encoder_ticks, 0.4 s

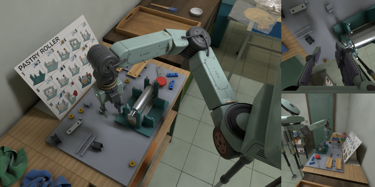R joints 48 110 -71 107 -65 102 92, 650 75 191, 0 0 -100, -45 -89 0, 40. Torso joints 619. Camera 345 428 845, 30 -56 -77, -88 -47 0
2598,3298,1245,3268,1311,3204,3094,40,619

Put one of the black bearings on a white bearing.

2449,3232,1180,3221,1221,3180,2802,38,619
